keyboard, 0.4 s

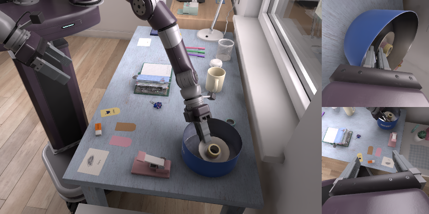R -271 390 590, 67 73 10, 23 -8 -97, 94. L 164 659 565, 31 78 -55, 37 -63 -68, 12. Camera 706, 1 67 74, 100 -1 0

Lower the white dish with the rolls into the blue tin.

L> f3 i1 j1 x2
